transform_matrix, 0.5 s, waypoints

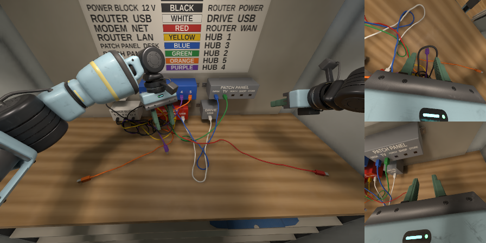R 586 -350 223, 77 8 -64, 9 -100 -1, 34. L 545 62 164, -24 -16 -96, -50 86 -2, 45. Base. Head 0 40. Camera 189 0 474, 76 0 -64, 0 -100 0
right matrix: 0.637 0.092 0.766 0.586 0.051 -0.996 0.078 -0.350 0.769 -0.010 -0.639 0.223; gripper: 0.034
left matrix: -0.831 -0.502 -0.242 0.545 -0.477 0.865 -0.157 0.062 0.288 -0.015 -0.958 0.164; gripper: 0.045
base: 0.000 0.000 0.000
head: 0.000 0.701

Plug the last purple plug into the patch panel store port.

right matrix: 0.637 0.092 0.766 0.586 0.051 -0.996 0.077 -0.350 0.769 -0.010 -0.639 0.223
left matrix: -0.906 -0.351 -0.234 0.531 -0.335 0.936 -0.108 0.066 0.257 -0.020 -0.966 0.116
